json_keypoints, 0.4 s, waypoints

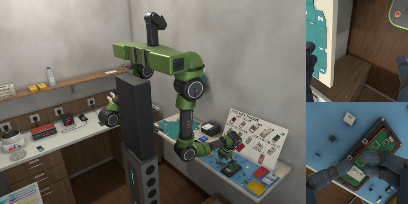R 402 -262 935, 27 -6 -96, 76 -60 25, 14, tips 0 -16 130, 12 15 130, -12 15 130. L 159 232 1011, 45 6 -89, -88 -13 -45, 126, tips 0 75 145, 12 -74 147, -12 -74 147. Base. Camera -588 -930 1931, 49 77 -41, 83 -56 -6
{"right": {"points": [369.5, -254.8, 1050.4, 389.2, -252.4, 930.9, 414.9, -272.6, 939.5], "thumb": [0.0, -16.0, 129.7], "index": [11.5, 14.9, 130.4], "middle": [-11.5, 15.0, 130.3]}, "left": {"points": [105.5, 224.4, 1117.5, 94.8, 222.9, 977.5, 223.7, 241.3, 1043.6], "thumb": [0.0, 75.2, 145.4], "index": [11.5, -74.1, 146.5], "middle": [-11.5, -74.1, 146.5]}, "base": [0.0, 0.0, 0.000]}

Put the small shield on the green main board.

{"right": {"points": [373.4, -247.6, 1048.9, 399.0, -250.4, 930.5, 430.1, -249.8, 941.9], "thumb": [0.0, -16.0, 130.0], "index": [11.5, 14.5, 130.1], "middle": [-11.5, 14.6, 130.1]}, "left": {"points": [105.7, 224.1, 1117.3, 95.0, 222.8, 977.3, 224.0, 241.1, 1043.5]}}
